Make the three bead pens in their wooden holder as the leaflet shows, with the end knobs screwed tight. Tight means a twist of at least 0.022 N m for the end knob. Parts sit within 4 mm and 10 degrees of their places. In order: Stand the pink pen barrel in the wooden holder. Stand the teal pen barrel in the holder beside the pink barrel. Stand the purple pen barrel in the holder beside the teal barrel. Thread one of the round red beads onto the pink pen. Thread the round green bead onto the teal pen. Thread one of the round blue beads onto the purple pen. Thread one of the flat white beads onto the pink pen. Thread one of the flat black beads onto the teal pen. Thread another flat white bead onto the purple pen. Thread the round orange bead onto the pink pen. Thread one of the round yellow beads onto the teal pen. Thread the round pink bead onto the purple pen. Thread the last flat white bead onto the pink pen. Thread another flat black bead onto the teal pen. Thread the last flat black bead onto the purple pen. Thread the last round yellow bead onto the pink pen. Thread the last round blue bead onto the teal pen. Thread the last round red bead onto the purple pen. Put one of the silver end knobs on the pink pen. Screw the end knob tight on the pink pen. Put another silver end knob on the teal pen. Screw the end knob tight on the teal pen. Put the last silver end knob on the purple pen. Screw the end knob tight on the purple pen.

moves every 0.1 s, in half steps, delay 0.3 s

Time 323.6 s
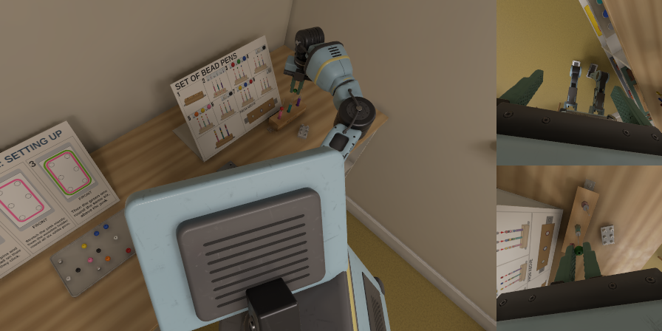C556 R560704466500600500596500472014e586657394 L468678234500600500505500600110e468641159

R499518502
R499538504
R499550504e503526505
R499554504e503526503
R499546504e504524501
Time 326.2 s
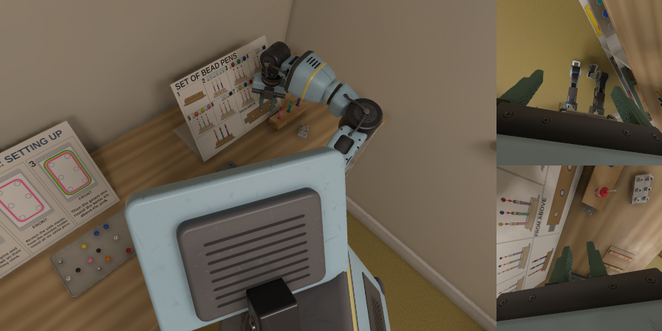C556 R530705442500600500598500482025e588656391 L468678233500600500505500600110e468641159

R416516431497492501500
R416516431500492500500
R416516431500492500500
R418516432499492502500e438522534
R418516432499492502500e427528534
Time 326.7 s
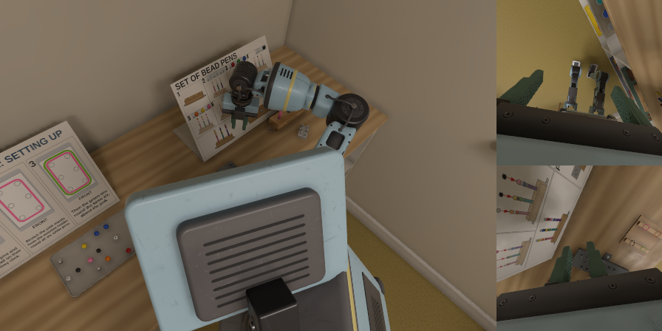C556 R507710422500600500599500490025e580657397 L468678234500600500505500600110e468641159

R416516431500492500500e419530534
R416516429500492500500
R416516431499492502500
R418516432499492502500
R418518432500492500500
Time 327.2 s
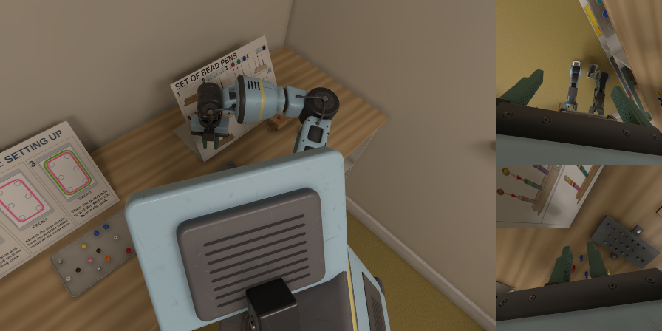C556 R484714403500600500600500497025e561663407 L468678234500600500505500600110e468641159

R416516431500492500500
R416516431500492500500
R416516429500492500500e388546481
R418516430500492500500e395534475
R418516432500492500500e396534465
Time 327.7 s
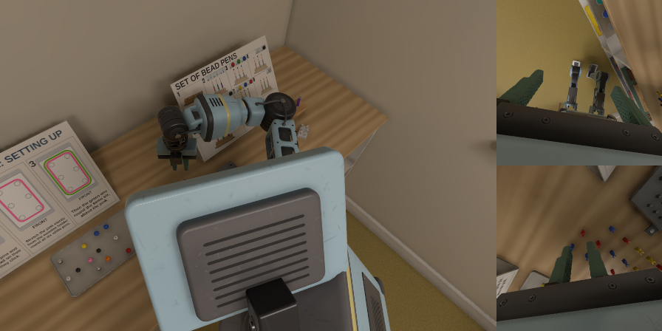C556 R461719384500600500600500505025e533676411 L468678234500600500505500600110e468641159

R418516432499492502500e400534458
R416516431499492502500e405528451
R418516432500492500500e409520446
R418516430500492500500e414508441
R416516429501492503500e418502436
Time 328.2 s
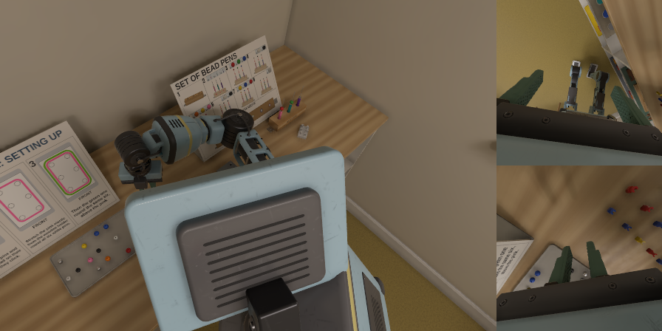C556 R438723365500600500599500512025e503686402 L468678234500600500505500600110e468641159

R418516432501492503500
R422518438499492502500
R430520445499494502500
R450522460499496502500
R470524477499496502500
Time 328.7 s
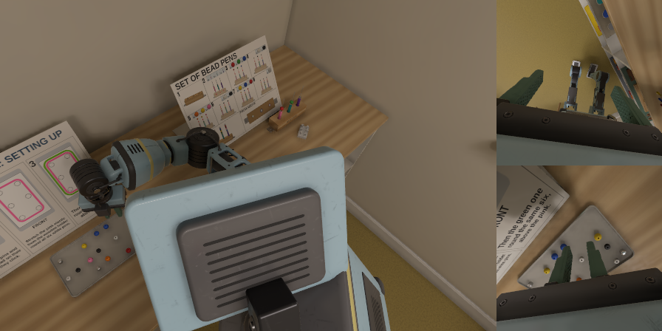C556 R416728346501600500598499520025e480689385 L468678233500600500505500600110e468641159

R486516491
hold
hold
hold
hold
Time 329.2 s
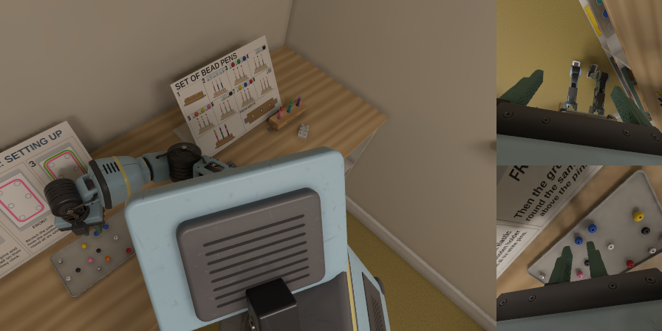C556 R404733336500600500597500524025e470691374 L468678234500600500505500600110e468641159

R500518500
R500534500
R500536500
R500526500
R500514500
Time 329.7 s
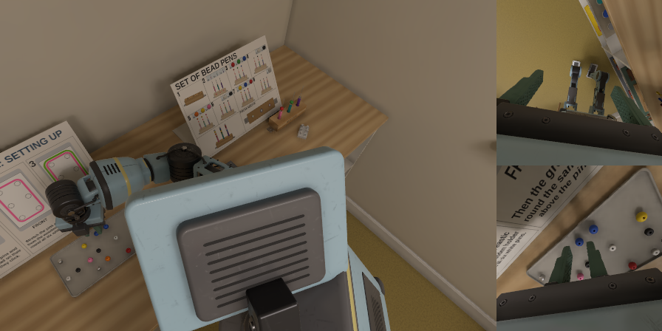C556 R404737336500600500597500524025e471692374 L468678233500600500505500600110e468641159

hold
hold
R500500500500500500475
hold
hold
hold
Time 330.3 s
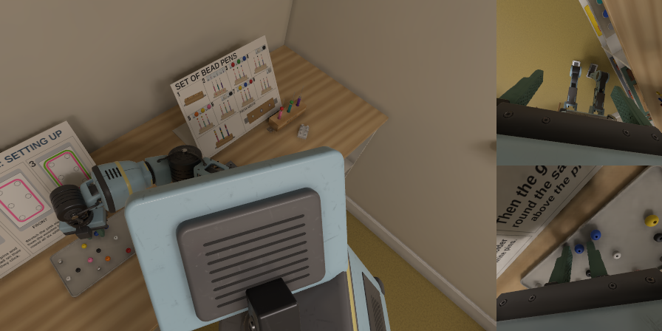C556 R404740336500600500597500524025e471694374 L468678233500600500505500600110e468641159

hold
hold
R502478501
R507456504
R530448525500504500500
R552452545500506500500
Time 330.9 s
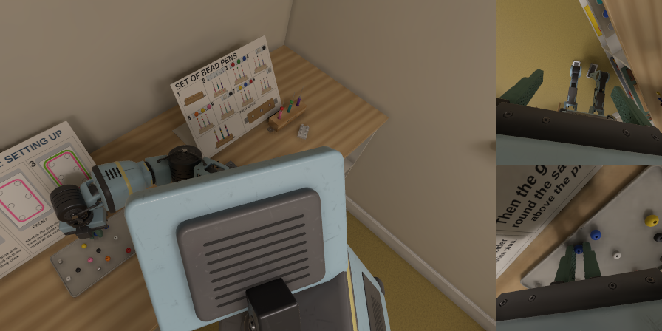C556 R404740336500600500597500524014e471694374 L468678234500600500505500600110e468641159

R569464559500508500500
R579478565501508498500
R581484567501506498500
R581484567499506497500
R581486567499508497500
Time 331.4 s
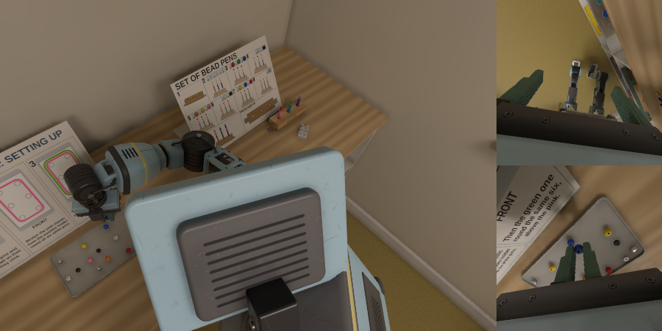C556 R418728348499600500598501519014e483689388 L468678234500600500505500600110e468641159

R582486568501508498500
R582486568501508498500
R581484567500508500500
R580484569500506500500
R581484567499506497500
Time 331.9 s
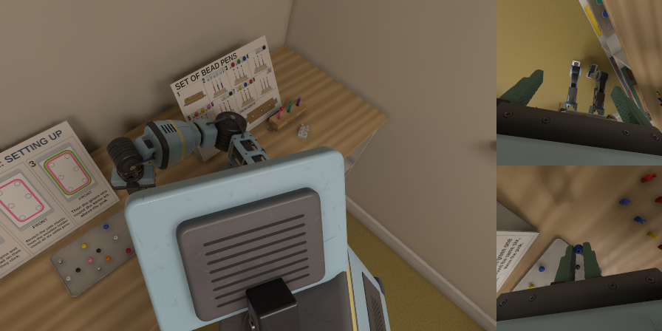C556 R440723367500600500599500512014e506685404 L468678234500600500505500600110e468641159

R579486567499508497500
R581486567500508500500
R581484567500506500500
R581484567500506500500
R579484567500508500500e597460487
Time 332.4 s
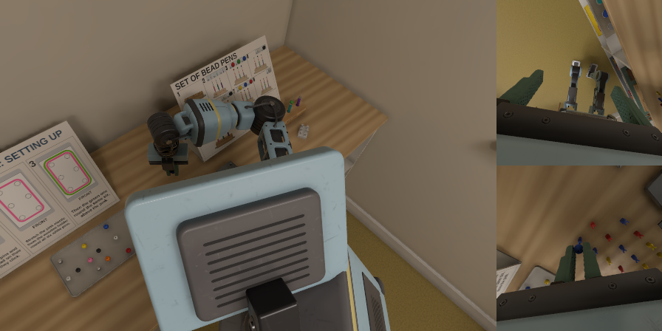C556 R460720384500600500600500506014e529677410 L468678234500600500505500600110e468641159

R579484567500508500500e591468480
R581486567500506500500
R581486567501506498500
R581484567501508498500
R579484567500508500500
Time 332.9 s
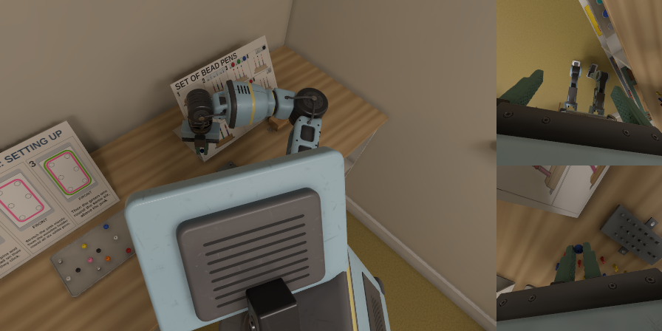C556 R482715402499600500600501499014e557665408 L468679233500600500505500600110e468641159

R579484567500508500500e559490469
R581484567500508500500e552496471
R581486567500506500500e545496473
R581486566501506498500
R579486565501508498500
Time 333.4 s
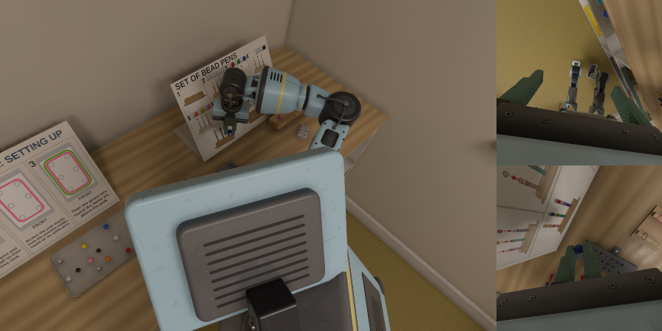C556 R503711421499600500600501492014e577659399 L468678233500600500505500600110e468641159

R579484567501508498500
R581484567500508500500
R581486567500506500500e514502490
R581486567501506498500e506502496
R579486567501508498500e500502500
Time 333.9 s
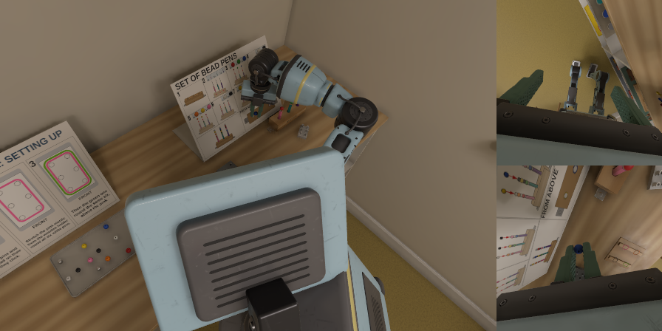C556 R525707439500600499599500486014e587657393 L468678233500600500505500600110e468641159

R579484567503508499500
R579484567502506501500
R579486567500506500500
R577486566501508498500
R570488562503508499500
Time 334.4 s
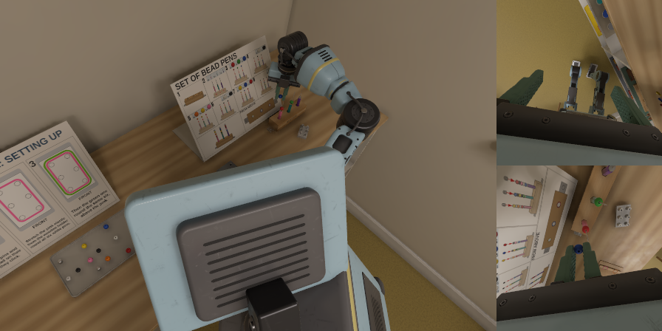C556 R550702460499600500598501478014e587657393 L468678233500600500505500600110e468641159

R562494555503506499500
R543508540
R524520523501502498500
R511516512
hold
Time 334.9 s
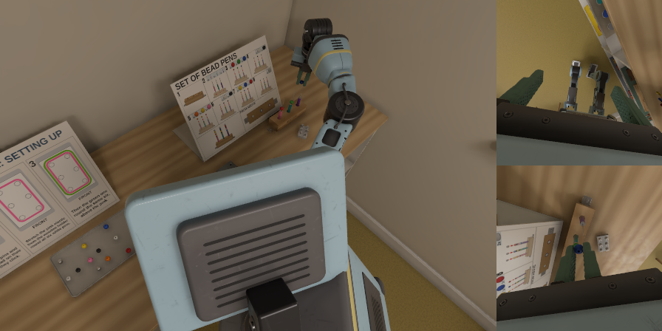C556 R567700475499600500596501473014e577657399 L468678233500600500505500600110e468641159

hold
hold
R499500496
R499502491
R499504491
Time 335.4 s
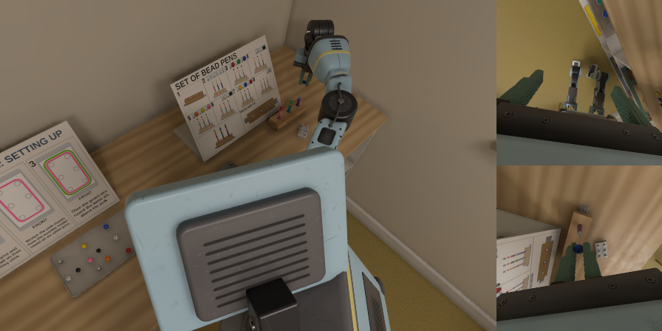C556 R569702477500600500596500472014e575658400 L468678233500600500505500600110e468641159

hold
R500506500
R499508502
R500508500
R500506500
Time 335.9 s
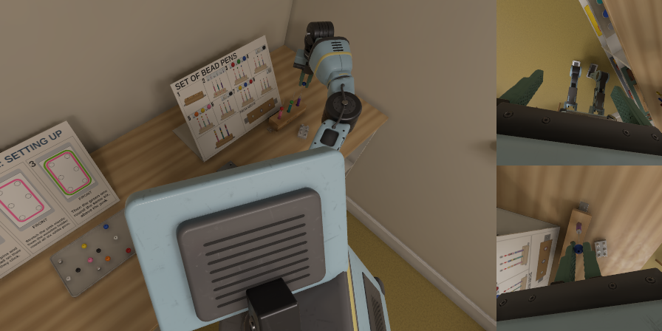C556 R569703475500600500596500472014e578658399 L468678233500600500505500600110e468641159

hold
hold
hold
R500520500
R501540503
R501550504e506530502
